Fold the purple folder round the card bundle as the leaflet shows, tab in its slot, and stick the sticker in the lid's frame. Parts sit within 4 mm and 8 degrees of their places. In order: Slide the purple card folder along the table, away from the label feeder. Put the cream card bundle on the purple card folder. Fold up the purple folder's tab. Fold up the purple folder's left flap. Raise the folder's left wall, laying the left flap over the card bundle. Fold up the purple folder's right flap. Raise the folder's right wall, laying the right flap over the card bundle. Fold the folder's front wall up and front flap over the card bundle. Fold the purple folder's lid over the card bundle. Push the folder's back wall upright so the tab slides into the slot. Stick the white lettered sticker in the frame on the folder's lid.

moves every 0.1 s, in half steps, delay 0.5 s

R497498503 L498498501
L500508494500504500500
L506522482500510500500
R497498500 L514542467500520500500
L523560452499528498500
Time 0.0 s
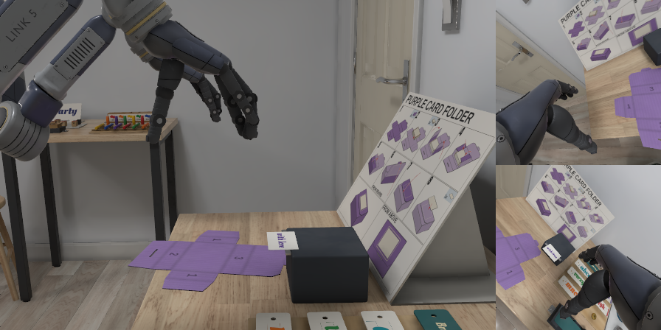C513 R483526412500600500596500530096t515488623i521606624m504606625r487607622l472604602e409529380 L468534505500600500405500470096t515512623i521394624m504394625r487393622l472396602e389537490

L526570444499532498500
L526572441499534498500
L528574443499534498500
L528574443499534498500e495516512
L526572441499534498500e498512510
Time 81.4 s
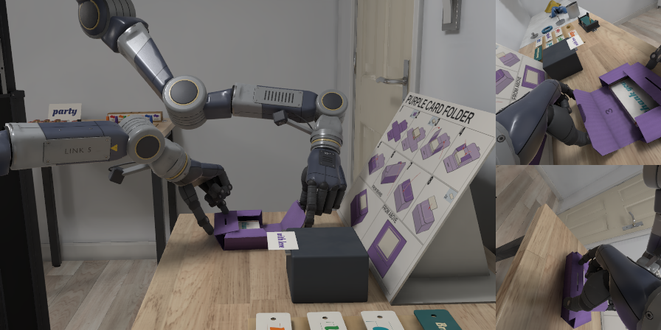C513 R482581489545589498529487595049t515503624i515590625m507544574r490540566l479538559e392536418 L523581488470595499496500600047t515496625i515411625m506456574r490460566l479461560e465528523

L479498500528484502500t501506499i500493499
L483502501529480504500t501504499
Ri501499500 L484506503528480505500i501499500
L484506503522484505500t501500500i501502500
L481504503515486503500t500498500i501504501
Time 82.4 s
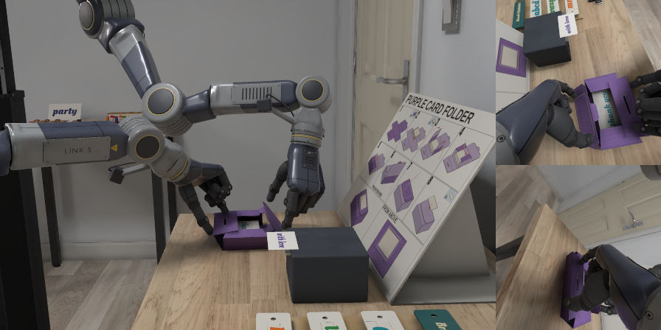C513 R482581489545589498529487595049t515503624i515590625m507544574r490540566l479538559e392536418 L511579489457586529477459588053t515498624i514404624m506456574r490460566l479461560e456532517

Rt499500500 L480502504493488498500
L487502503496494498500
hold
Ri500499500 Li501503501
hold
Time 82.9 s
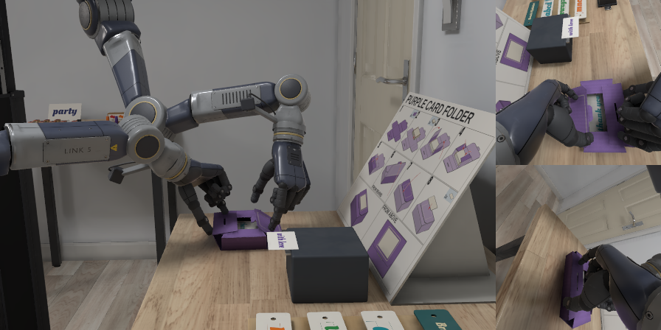C513 R482581489545589498530488595049t516503624i515590625m507544574r490540566l479538559e392536418 L505578489456589516464466587049t515497624i514409625m506456574r490460566l479461560e447538518

hold
L506494500505506503500
L516484497510512505500
Rt498500500i500499501 L523478496511516504500i501502500
L527478498511520504500
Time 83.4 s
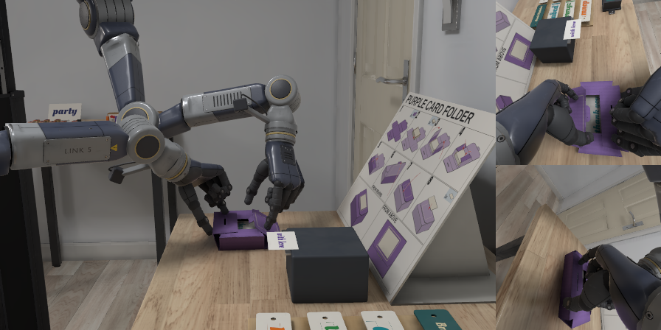C513 R482581489545589498530488595049t516503624i515590625m507544574r490540566l479538559e392536418 L503578490457590511459469586048t515496625i515410626m506456574r490460566l479461560e443541519

L534480497508524504500i500499499
L540484498507528502500
L544492500503532500500i499498500
L545500501497532500500i499498500
Rt499501500 L544506502493530498500
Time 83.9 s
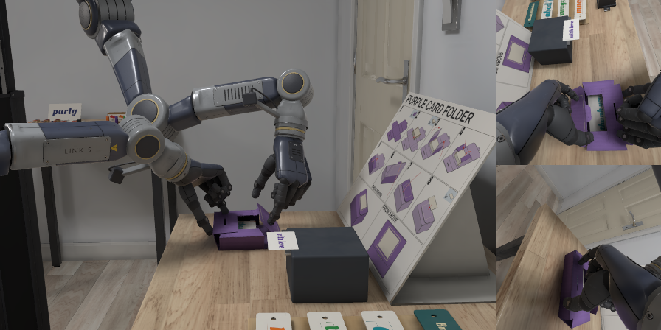C513 R482581489545589498530488595049t515503624i515590626m507544574r490540566l479538559e392536418 L506575489456587521468463587047t515496625i516412626m506456574r490460566l479461560e449537517

L538512502489526496500
L518526500487518498500
Ri501499499 L500536500487510500500
Rt500501500 L490540501487506500500
L488536502492504499500
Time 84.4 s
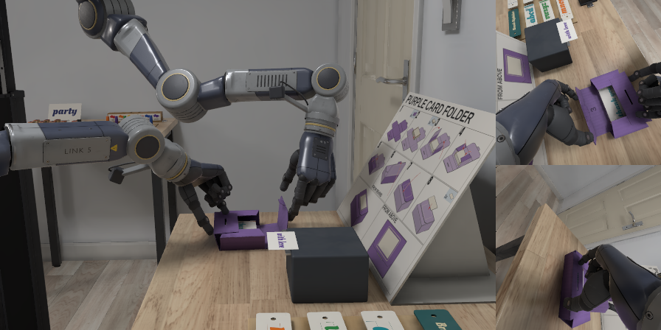C513 R482581489545589498529487595049t514503624i515590626m507544574r490540566l479538559e392536418 L518573489462586535494460591048t515496625i515410625m506456574r490460566l479461560e465524517

Ri500499500 L491520502494502500500
L496506501
hold
hold
L490502501497494500500
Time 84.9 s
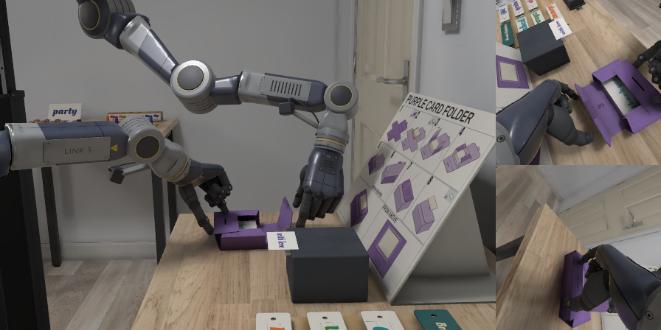C513 R482581489545589498529487595049t515503624i515590625m507544574r490540566l479538559e392536418 L521583489467589530506470595048t515496625i515410625m506456574r490460566l479461560e471521522

L483504501494488500500
L478504505494484500500e464532488
Rt501500500i501500501 L480502504500480500500
L481500503508478501500
L484496500515478503500
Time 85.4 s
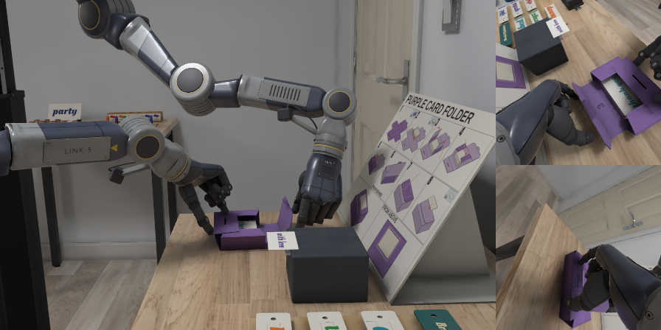C513 R482581489545589498529488595048t515504624i515590625m507544574r490540566l479538559e392536418 L521584489467590528505472596048t515496625i515410625m506456574r490460566l479461560e470523522

L486494502515480503500
L486492502515484503500
Rt499500500 L486494502513488502500t501501499
L487496500510490502500
L490496501
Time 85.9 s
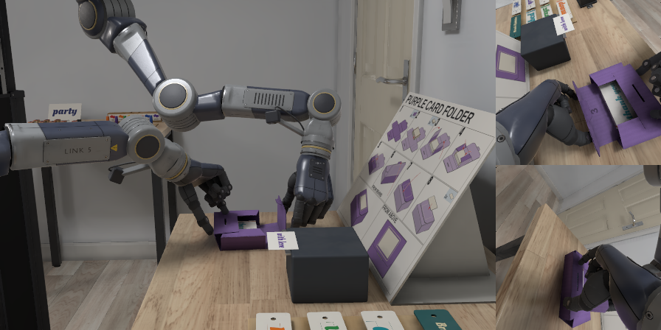C513 R482581489545589498529488595048t515504624i515590626m507544574r490540566l479538559e392536418 L516585490463590524489470595048t515496625i515410625m506456574r490460566l479461560e462529520

L493498501
hold
hold
R500502500498498501500 L494496502499502498500
R499502498498496501500 L490492501496504498500t501500501i501502501
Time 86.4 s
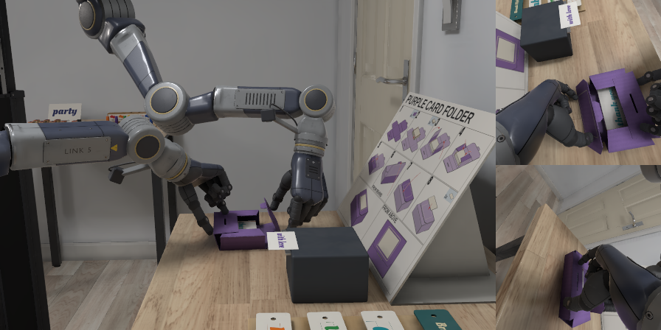C513 R482581489545589498529487595049t515504624i515590626m507544574r490540566l479538559e392536418 L513583490457586529477459588050t515497624i514409625m506456574r490460566l479461560e458531518

R497500500500494500500i500500499 L486490502497500500500i502502501
R497500500499494498500 L481490503501494502500
R499500498497494500500t498500500i500499500 L479490502504488502500t500499500i502502500
R499500498498492501500 L479490502504486502500
R499500498500492500500 L476494502504482502500
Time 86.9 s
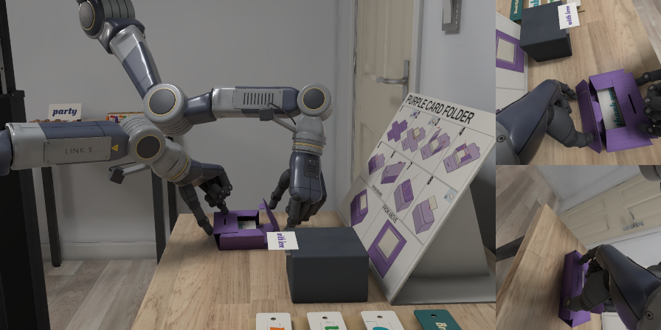C513 R482581489545589498528488595049t516503624i515591626m507544574r490540566l479538559e393536418 L512582490458586528478460589050t515497624i514409625m506456574r490460566l479461560e457532517

R499500498500492500500 L476498502504480502500
R499500498499492498500t496501500i501499500 L475502505503478503500
R500502500499494498500 L477504507500480503500i502503500
R502502499500496500500t495503500 L478508505500482503500i503504501
R502502499500496500500t494504500 L480508504500486503500
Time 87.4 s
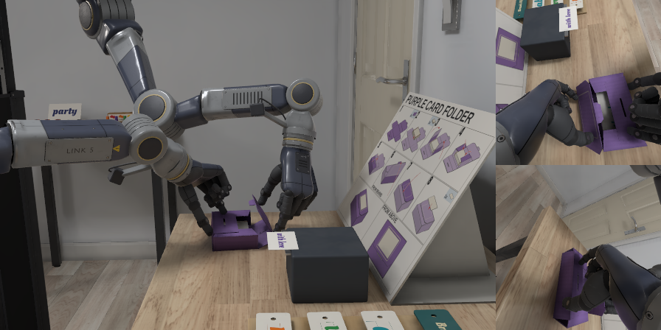C513 R482581488545589500523488597050t517502624i514591625m507544574r490540566l479538559e393534417 L508580490455586526470458586049t515497624i515409625m506456574r490460566l479461560e453535517

R503502500t493504500 L483508504i504507502
Rt493505500 Li505509502
Rt492505500i501500501 Li505511502
Rt491506500i501501501
Li506512502
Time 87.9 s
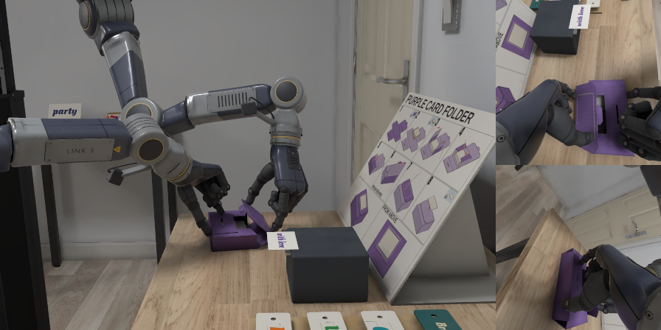C513 R481581488545590502519488597051t518501624i515590625m507544574r490540566l479538559e394533416 L504580490451586515451459577051t515496624i513405624m506456574r490460566l479461560e444539518

Rt490506499i501501500 L488508502501502504500i506513501
Rt490507499 L493506504501498504500i506514501
R503502500499496498500t489507499 L495504507501496504500i505514501
R500502500499494498500 L496504508500492503500
R499500498499492498500t489507500 L499504508500490503500
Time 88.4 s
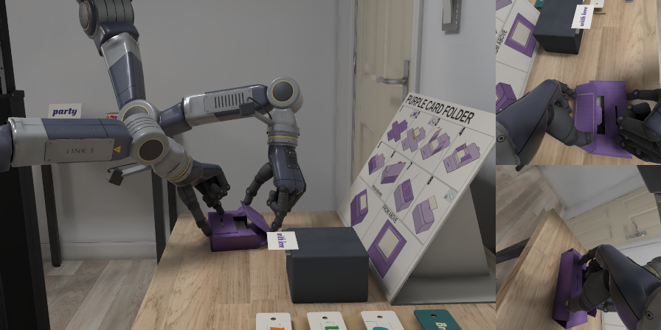C513 R481581488544590502519488597051t518501624i515590626m507544574r490540566l479538559e394533416 L503580490451586514450459577051t515496624i513405625m506456574r490460566l479461560e444540518

R496500498499490498500i501498500 L501504510503486503500
R496498498499490498500t491505500 L502504509505480506500i501505501
R493498498499492498500i501497500 L501506507510480512500i501502501
R493498498499492498500i501497500 L501510507514484514500i500500501
R493498498497492500500t497503499i501497500 L500510506514492514500i500499500
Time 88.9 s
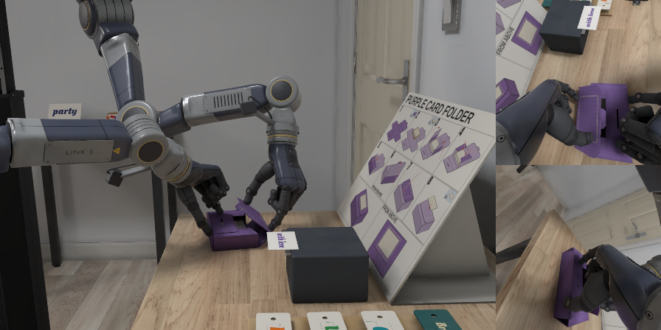C513 R480581488544590503517488598049t516504624i515592625m507544574r490540566l479538559e394533416 L504580491451586510445460573047t515497624i518413625m506456574r490460566l479461560e443540518

R493498498498492501500 L498508504513496512500i500498500
Rt499502500 Li499498500
Rt500502500i500497500 Li499497500
Rt501501501 Li498497499
Rt502501501i500498501 Li498497499
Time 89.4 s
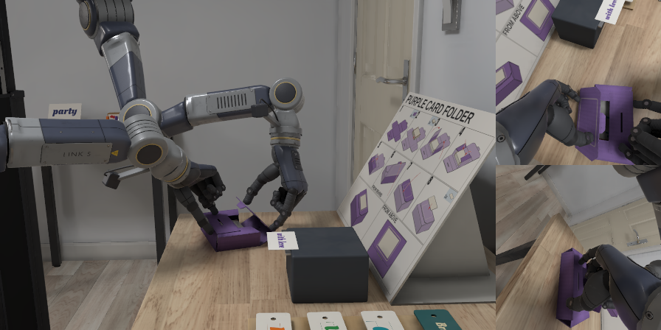C513 R479581487545589506510488599047t510505624i515591625m507544574r490540566l479538559e393533415 L505581493443582508437450560046t515496624i518416627m506456574r490460566l479461560e444539518

Rt502500501 Li498497499
Rt503499500 Lt500501500
Rt503498500 Li500499500
hold
R498500501499500498500i499500500
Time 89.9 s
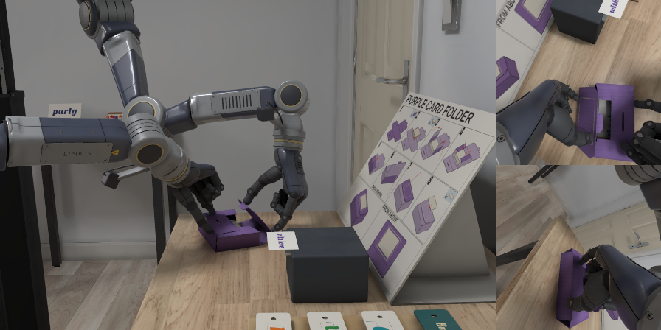C513 R478581487544589507507488599046t510506624i515589625m507544574r490540566l479538559e393532414 L505581493439579511439445557047t515496624i516412626m506456574r490460566l479461560e447538517

Rt501499500
L497500500498500501500
R498500501 L496498501498500504500
Ri501500500 L494496502495498504500t500499500
L494494502491494502500e493500495
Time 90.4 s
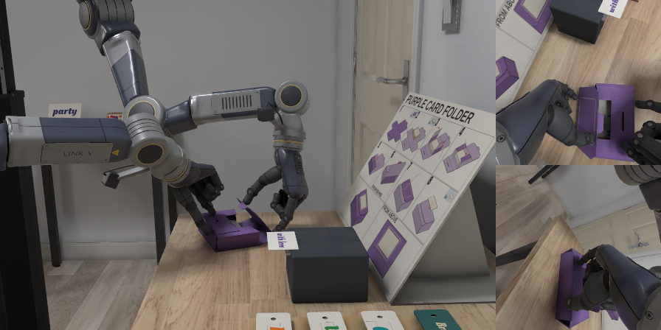C513 R478581487544589507507488599047t514504625i515589626m507544574r490540566l479538559e393532414 L505581493439579511439445557049t515497624i515409625m506456574r490460566l479461560e447538517

Ri501501500 L491494502487490500500
L490492503485490497500
L487492503485492497500i500501500
L486492502485492497500
Ri500500499 L487494503485494497500
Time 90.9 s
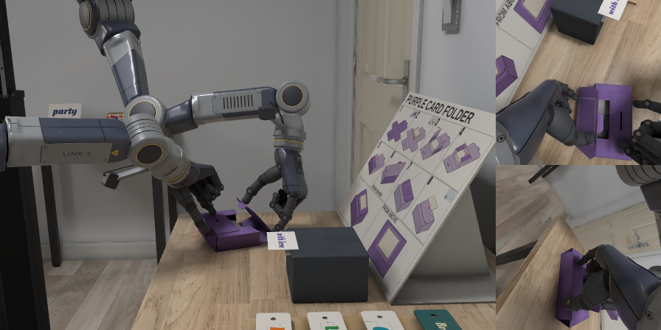C513 R478581487545589507507489599048t515504625i515590626m507544574r490540566l479538559e393532414 L504581493437577507439446558049t515497624i515409625m506456574r490460566l479461560e446538517

L488496502486494496500
L491498502490496498500
Li501501500
hold
Ri500500501
